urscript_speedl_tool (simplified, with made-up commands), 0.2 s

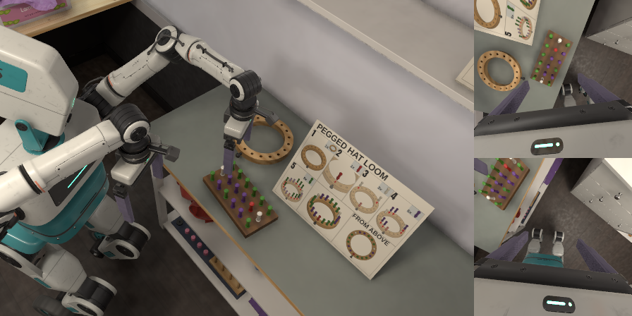R -164 862 540, 0 100 0, -38 0 -92, 128. L 71 922 732, 0 100 0, -38 0 -92, 128. Base. Camera 1178, 6 79 61, 100 -8 0

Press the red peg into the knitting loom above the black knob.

right: speedl(in_tool([0.000, 0.000, 0.000, 0.00, 0.00, 0.00]), a=5)
right: rq_move(0)
left: speedl(in_tool([0.001, 0.004, -0.001, 0.00, 0.00, 0.00]), a=5)
left: rq_move(0)
set_base([0.074, 0.004, 0.41])
